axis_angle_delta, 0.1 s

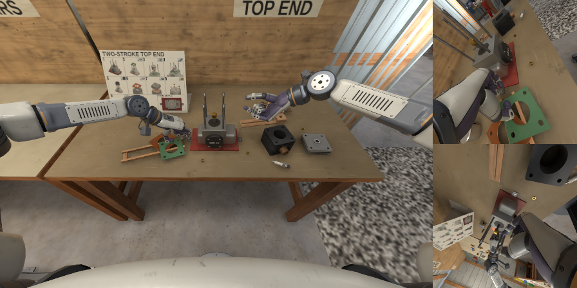R 601 -114 221, 26 96 0, 0 0 -100, 16, tips 15 25 125, 15 68 125, 6 43 74, -10 40 66, -21 39 60. L 570 161 53, 1 0 -100, -33 95 -1, 21, tips 17 -22 106, 17 -72 107, 6 -43 74, -10 -40 66, -21 -39 60. Base. Head 0 50. Camera 126 0 563, 64 0 -77, 0 -100 0

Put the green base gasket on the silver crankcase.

right position: 0.0 0.0 0.0; thumb: 0.0 0.0 0.0; index: 0.0 0.0 0.0; ring: 0.0 0.0 0.0; little: 0.0 0.0 -0.1
left position: 0.2 0.0 -2.7; rotation: 0.23 -0.96 0.15 1.9; gripper: 2.1; thumb: 0.0 0.0 0.0; index: 0.0 0.0 0.0; middle: 0.0 0.0 -0.1; ring: 0.0 0.0 0.0; little: 0.0 0.0 0.0
head: -0.1 0.0
